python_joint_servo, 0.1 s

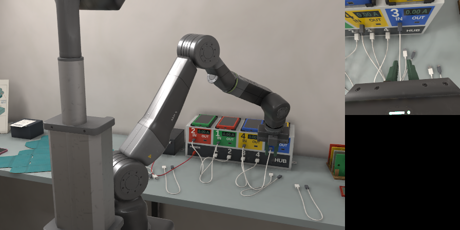R joints 38 44 68 21 51 -52, 567 -393 116, 42 3 -91, 6 -100 -1, 21. Torso joints 451. Base. Camera -848 -440 641, 92 29 -27, 31 -95 1
arm.servo_j([0.663, 0.774, 1.184, 0.373, 0.887, -0.913])
arm.gripper.move(0.021)
torso.move(0.451)
base.move(0.000, 0.000, 0.000)

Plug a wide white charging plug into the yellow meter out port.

arm.servo_j([0.681, 0.849, 1.162, 0.398, 0.839, -0.970])
